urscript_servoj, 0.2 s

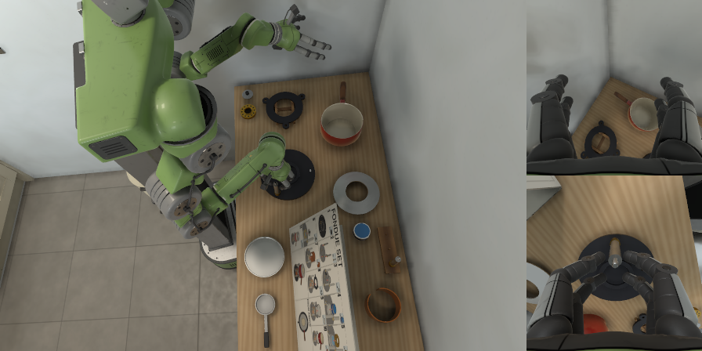R joints -26 -43 25 117 137 123 24, 239 -122 864, 0 -1 -100, -76 65 0, 25, tips 18 -20 146, 18 21 147, -18 20 146, -18 -20 147. L joints -16 -64 74 115 127 90 -90, 457 200 1163, 79 21 -58, 26 -96 0, 126, tips 18 74 147, 18 -74 147, -18 -74 147, -18 74 147. Torso joints 811. Base. Camera 202 -607 2040, -1 40 -91, 96 -24 -11
servoj([-0.4541, -0.7450, 0.4360, 2.0400, 2.3854, 2.1548, 0.4173]) # right
rq_move(205) # right
set_thumb([0.018, -0.020, 0.146]) # right
set_index([0.018, 0.021, 0.147]) # right
set_middle([-0.018, 0.020, 0.146]) # right
set_ring([-0.018, -0.020, 0.147]) # right
servoj([-0.2798, -1.1097, 1.2856, 2.0023, 2.2247, 1.5750, -1.5791]) # left
rq_move(0) # left
set_thumb([0.018, 0.074, 0.147]) # left
set_index([0.018, -0.074, 0.147]) # left
set_middle([-0.018, -0.074, 0.147]) # left
set_ring([-0.018, 0.074, 0.147]) # left
set_torso([0.811])
set_base([0.000, 0.000, 0.0000])

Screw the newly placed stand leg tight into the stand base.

servoj([-0.4906, -0.7878, 0.4713, 2.0298, 2.4146, 2.1163, -0.0236]) # right
rq_move(204) # right
set_middle([-0.018, 0.021, 0.146]) # right
